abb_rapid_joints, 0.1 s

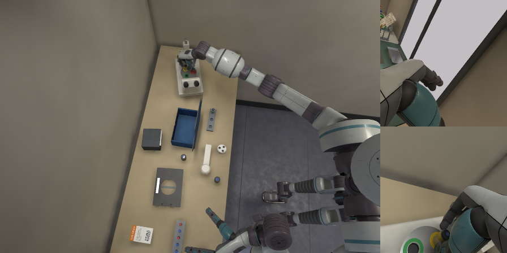R joints 63 50 -7 49 35 -61 9, 782 -845 107, 1 0 -100, 82 -57 1, 14, tips 20 34 153, 26 81 155, 9 55 88. L joints 83 35 -29 133 20 -115 120, 690 180 578, 78 -42 -47, -47 -88 2, 119, tips 21 14 152, 30 -130 154, 6 -130 154. Torso joints 493. Base. Camera 709 176 1518, 2 -38 -92, -100 -2 -2
T_ROB_R: MoveAbsJ [63.4,50.0,-7.0,48.8,35.1,-60.7,9.2], vmax, fine, tool0;
T_ROB_R: g_MoveTo 14.0;
T_ROB_R: Set_thumb [20.2,33.7,153.2];
T_ROB_R: Set_index [25.9,80.8,154.7];
T_ROB_R: Set_middle [8.9,55.4,87.7];
T_ROB_L: MoveAbsJ [82.8,35.0,-28.9,133.1,19.6,-114.7,120.1], vmax, fine, tool0;
T_ROB_L: g_MoveTo 119.0;
T_ROB_L: Set_thumb [21.4,13.6,151.9];
T_ROB_L: Set_index [29.9,-129.7,153.6];
T_ROB_L: Set_middle [5.8,-130.2,154.5];
Set_torso [493.1];
Set_base [0.0,0.0,0.0];

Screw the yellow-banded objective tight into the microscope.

T_ROB_R: g_MoveTo 5.4;
T_ROB_R: Set_thumb [4.8,40.9,153.2];
T_ROB_R: Set_index [39.9,74.2,154.8];
T_ROB_R: Set_middle [8.9,55.4,87.8];
Set_base [0.0,-0.1,0.0];
